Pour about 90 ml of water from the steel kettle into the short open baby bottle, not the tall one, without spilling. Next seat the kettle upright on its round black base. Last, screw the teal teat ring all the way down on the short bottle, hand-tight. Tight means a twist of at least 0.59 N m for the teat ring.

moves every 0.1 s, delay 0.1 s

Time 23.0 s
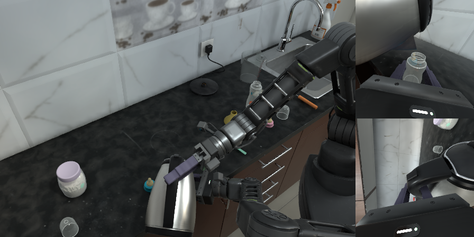C541 R496660369420526446503591540031e612585424 L499712406408526528529500596051e552641322

hold
hold
R502493504497500501500
R503491507494500502500
R502492506
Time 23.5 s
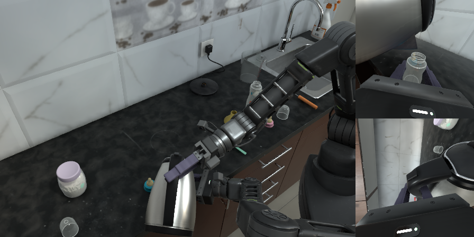C541 R497658371419523446502593538031e612585425 L499712406408526528529500596051e552641322

hold
R502496500499500500500
hold
hold
R501495503497500502500
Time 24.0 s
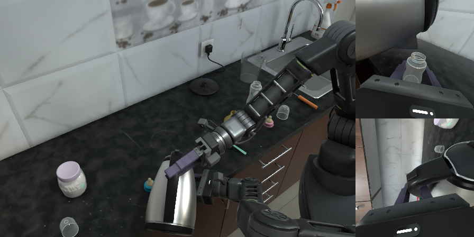C541 R497658371419522445502593535031e613585425 L499712406408526528529500596051e552641322

R501493505496500502500
R502494504497500500500
R502495501
hold
R501496499499500502500
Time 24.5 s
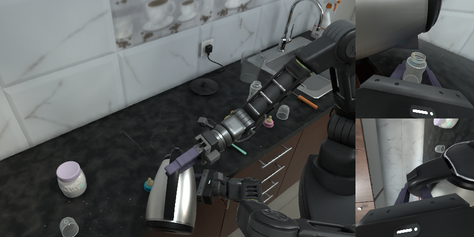C541 R497657373419520444501595532031e612585426 L499712406408526528529500596051e552641322

hold
R502497500
R502497500499500500500
hold
R502495501498500501500
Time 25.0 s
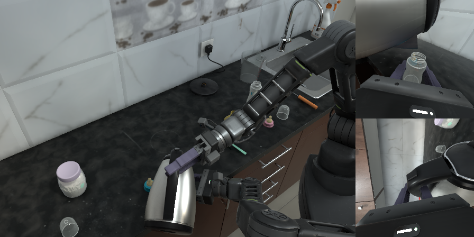C541 R497657373419520444501595532031e612585426 L499712406408526528529500596051e552641322

R503493504496500501500
R503493505495500501500
hold
hold
hold
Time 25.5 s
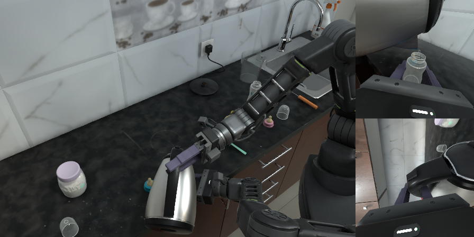C541 R497656374419517444501596528031e612586428 L499712406408526528529500596051e552641322

R502495500498500501500
R502496500
hold
hold
R502495501497500501500
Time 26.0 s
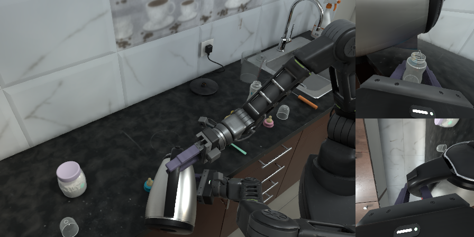C541 R497656374419517443501596528031e612586428 L499712406408526528529500596051e552641322

R502494503496500501500
hold
hold
hold
R501496500498500501500
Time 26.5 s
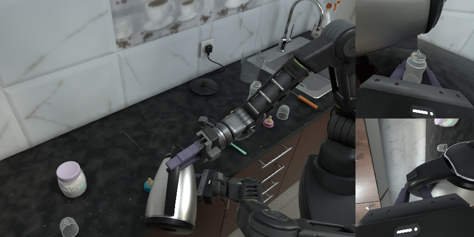C541 R498655375419515443500597526031e612586428 L499712406408526528529500596051e552641322

hold
R502496501
R502495501498500501500
hold
hold
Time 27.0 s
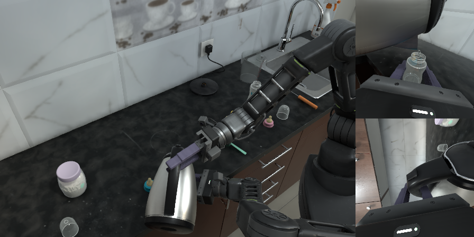C541 R498654376419514443500597524031e612586428 L499712406408526528529500596051e552641322

hold
hold
R502496500498500500500
R502496501
R502496501
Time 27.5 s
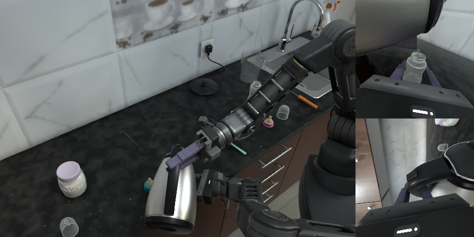C541 R498655376419514443501597524031e612586429 L499712406408526528529500596051e552641322

hold
R502496499498500501500
hold
R502497500
hold
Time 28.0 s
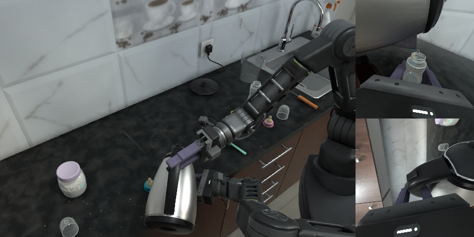C541 R498654376419514443500597523031e612586429 L499712406408526528529500596051e552641322

hold
hold
R501496500
R501496500498500500500
hold
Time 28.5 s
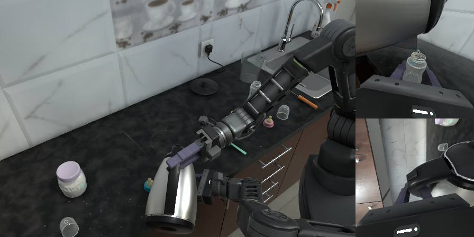C541 R498654376419514443500597523031e612586429 L499712406408526528529500596051e552641322

hold
R502497500
hold
hold
hold
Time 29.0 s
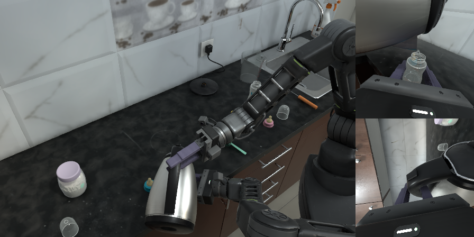C541 R498654376419514443501597523031e612586429 L499712406408526528529500596051e552641322

R501496499
hold
R501499496500500501500
R500503492504500500500
R500505488507500499500
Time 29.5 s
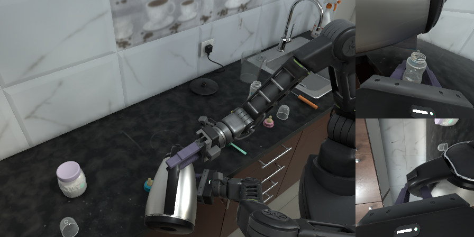C541 R497656374419516443501596527030e612586428 L499712406408526528529500596052e552641322

R500505487507500499500
R501504490504500500500
R501500496501500500500
hold
R502496501
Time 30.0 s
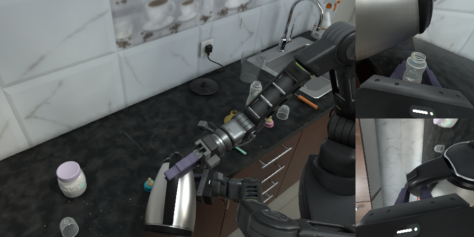C541 R497659370419522445502594535031e612586425 L499712406408526528529500596052e552641322

R502497500500500501500
hold
hold
hold
hold
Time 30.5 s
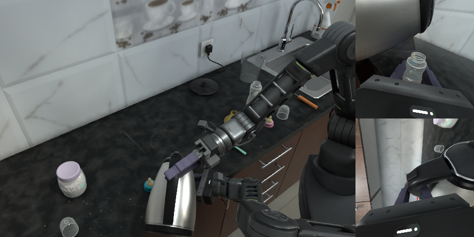C541 R497659371419522445502594535031e612586425 L499712406408526528529500596052e552641322

R502494503497500501500
R503492506495500501500
R503491508495500501500
R503491507495500502500
R502491506495500502500
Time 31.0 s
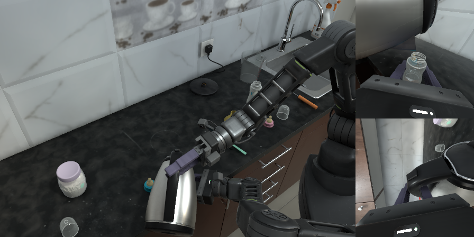C541 R497657373419519444502595530031e612586427 L499712406408526528529500596052e552641322

R502493506495500501500
R502493505496500501500
R502493504496500501500
R501494503
R501495502497501501500
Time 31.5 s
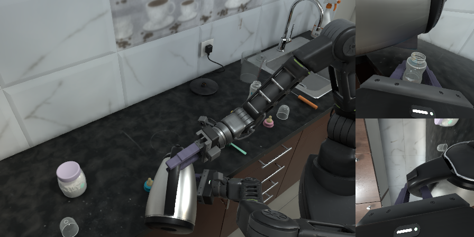C541 R497655376419515443501597524031e612586429 L499712406408526528529500596052e552641322

hold
hold
hold
R502496500498499501500
R502496501
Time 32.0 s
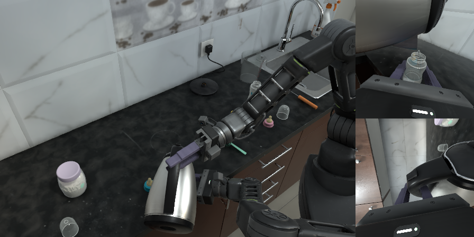C541 R497654376419514443500597523031e612586429 L499712406408526528529500596052e552641322

hold
hold
R502497499498501501500
hold
hold
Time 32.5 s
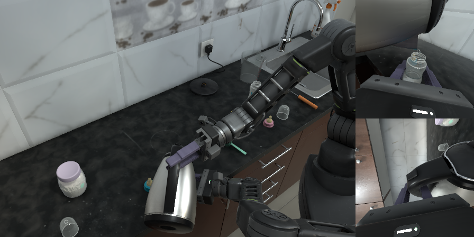C541 R497654377419512443500598522031e612586429 L499712406408526528529500596052e552641322

hold
R501499495502500500500
R500503490505500500500
R500504488506500500500
R500504490506500499500
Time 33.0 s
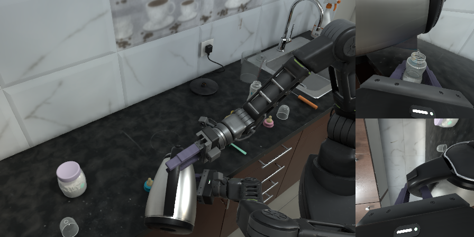C541 R497656374419517444501596528031e612586427 L499712406408526528529500596052e552641322

R501500494
R502498498
hold
hold
hold
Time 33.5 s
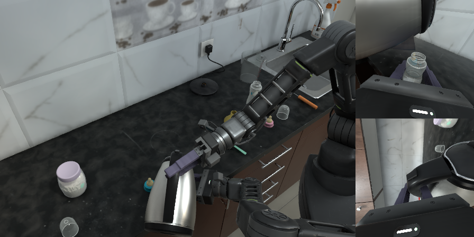C541 R497658372419521445502594533031e612586426 L499712406408526528529500596052e552641322

hold
hold
R501497497501500500500
R501498494502500500500
R500498489504499500500
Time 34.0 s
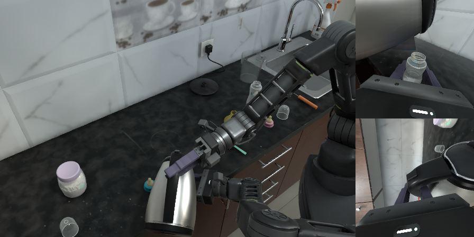C541 R497658371419522446503594535031e612585426 L499712406408526528529500596052e552641322

R499499485506500500500
R499497484508500500500
R499494486509500499500
R498486496510501499500
R499478507511501500500
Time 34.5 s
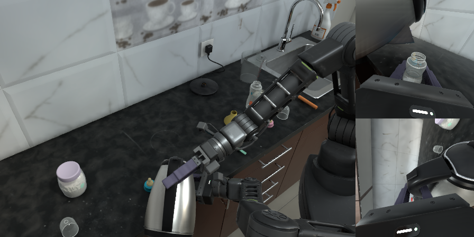C541 R495658364420533450505587550031e615584422 L499712406408526528529500596052e552641322

R500471520511501500500
R499466529510502501500
R498469532508502502500
R499475530507501501500
R499477531507502501500
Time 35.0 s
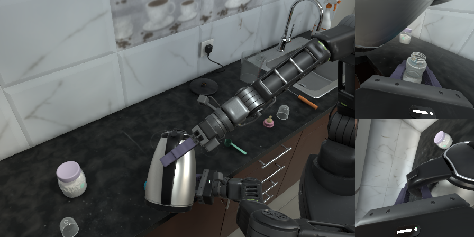C541 R494644377419545462509574567031e623583436 L499712406408526528529500596052e552641322

R499479539508502501500
R500483545510502500500
R500491553511503499500
R501496554510502500500
R502502555510503499500
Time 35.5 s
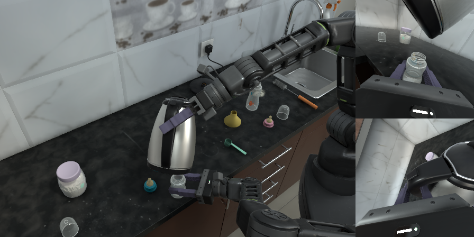C541 R493637401419552474515561578031e629584445 L499712406408526528529500596052e552641322

R503502555511503498500
R504502554510503498500
R504502554510503498500
R506504555511504497500
R507503555510504498500
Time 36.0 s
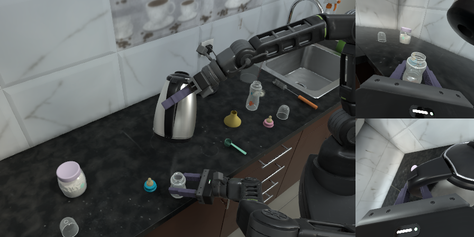C541 R494641432420559488522547586031e632585448 L499712406408526528529500596052e552641322

R508504554510503498500
R509504555510503497500
R510504555510503497500
R512505554510503497500
R513505553509504497500
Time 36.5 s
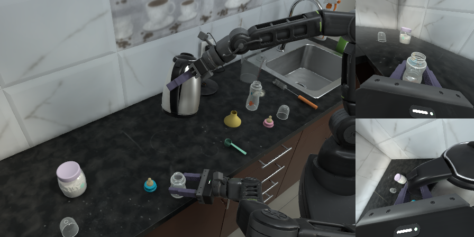C541 R498645463422563502528532591031e634585450 L499712406408527528529500596052e552641322

R513504552508504498500
R514504551507504498500
R514504550506504497500
R515504549505504497500
R516504548505504498500
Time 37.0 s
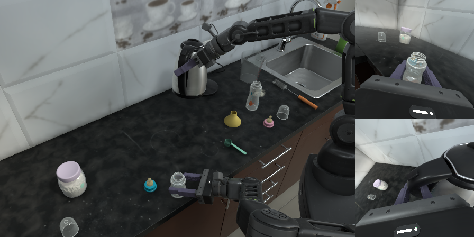C541 R504650493427566516536517592031e633588454 L499712406408527528529500596052e552641322

R516506545505503499500
R516509543505503499500
R515513540505504498500
R514515536504504498500
R514518534505503498500e497511516
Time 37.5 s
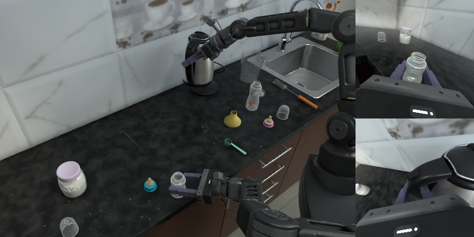C541 R512658519430567525540509591031e632593463 L499712406408527528529500596052e552641322

R514521533505503498500e500514520
R515523533506502497500e501516521
R514521532506502498500e501517521
R512519528506502498500e501517519
R511518523e500515515
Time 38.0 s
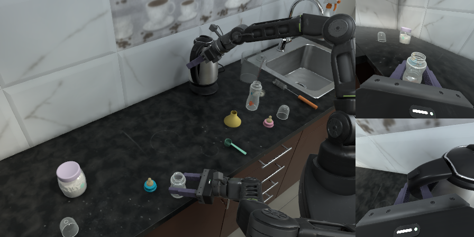C541 R518672538432567530545505589031e634603476 L499712406408527528529500596052e552641322

R509514516504501498500e497510510
R507509510e495505505
R504503504504500498500e494501501
R503500500e494498498
R503498499505500497500e495497497
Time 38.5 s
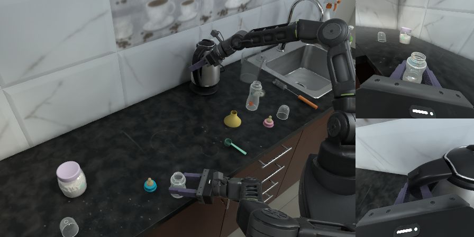C541 R520680545433567532546503589031e634607480 L499712406408527528529500596052e552641322

R503496499506500497500
hold
R502495499504500498500
hold
R503495499505500498500
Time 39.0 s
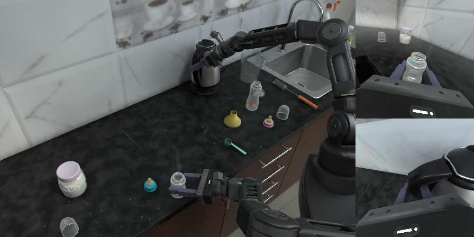C541 R520680545434567534546500589032e634607479 L499712406408526528529500596052e552641322

hold
hold
hold
hold
R502497499
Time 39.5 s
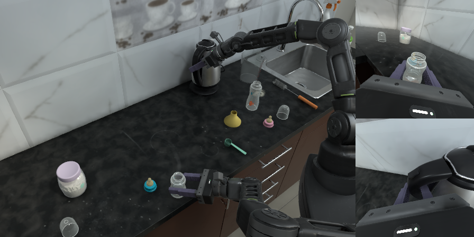C541 R520680545434567535546499589032e633606479 L499712406408527528529500596052e552641322

R502499499504500500500
R502501498504500501500
R503503499504500501500
R503504499504500500500
R503505500504500500500
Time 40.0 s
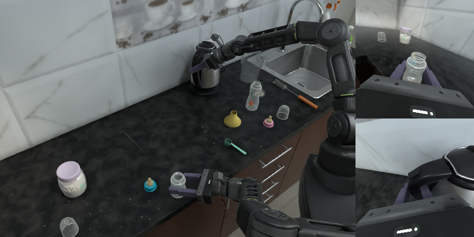C541 R520683545432564535546500589032e634607479 L499712406408527528529500596052e552641322

R502504500
R502502500504500499500
R502500500504500499500
R502499499
R502499499
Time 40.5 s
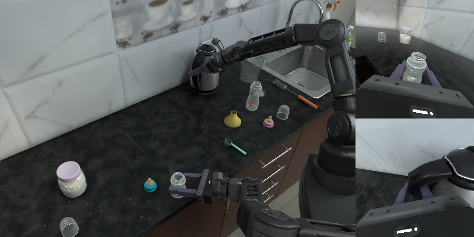C541 R520686545431562537547499588032e632607479 L499712406408526528529500596052e552641322

hold
hold
R501501500498500501510 L501499499
hold
hold
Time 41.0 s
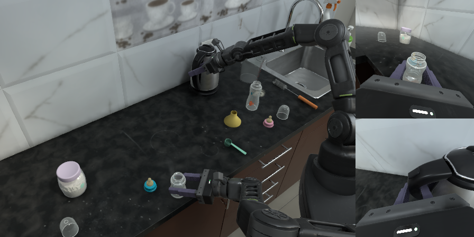C541 R519686545430561536547501588032e633608480 L500712406408526528529500596052e552641322

hold
hold
hold
R503498498
R504497497
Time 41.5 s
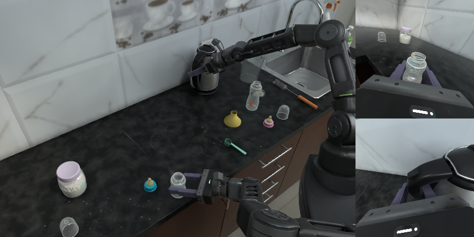C541 R519686545430562536547501588042e633608480 L500712406408526528529500596052e552641322

R507493496
R511489494
R516487491
R518483488
R517482483501498498522
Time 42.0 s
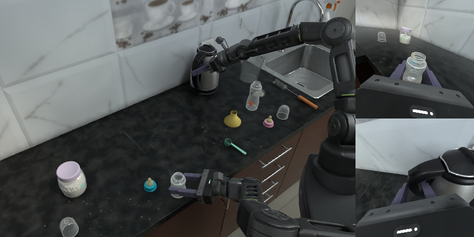C541 R525682542430562537547501588042e639602476 L500712406408526528529500596052e552641322

R512484477502497496500
R503489469503495494500
R493494461504492492500e496487485
R486498456505490490500
R484500454506488488500
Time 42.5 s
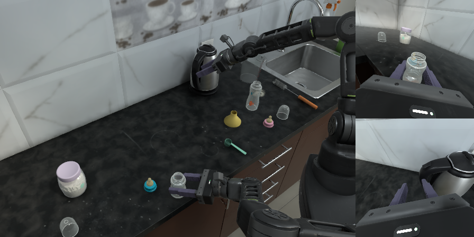C541 R527676526434567534537491592056e639594467 L499712406408526528529500596052e552641322

R482502452507486487500
R482503453508485487500
R482504453508484487500
R482505453508482487500
R481505452509481487500
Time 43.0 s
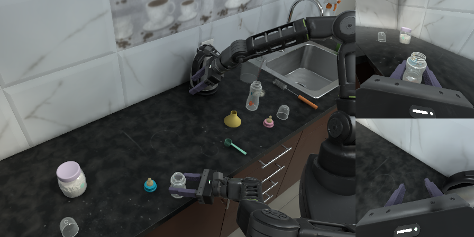C541 R516678501443578527505471596064e632595467 L500712406408527528529500596052e552641322

R481505452509480488500
R482506452508478488500
R482507453508477488500
R482507452509477488500
R482507452508476489500
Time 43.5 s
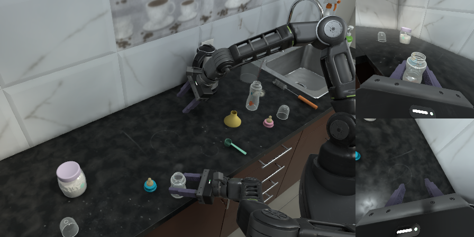C541 R506682475453586519459460582064e617603471 L500712406408527528529500596052e552641322

R482507453507475489500
R482508453508474489500
R482509452507473490500
R482509453506472490500
R482509453506471491500
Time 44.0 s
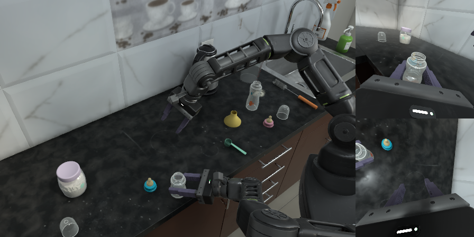C541 R495687448465593511418464544064e596615467 L499712406408527528529500596052e552641322

R482510453505471491500
R482511453505470492500e465515467
R482513453504469493500e468509458
R483511455504470493500e471512456
R485510460503473494500e475515458
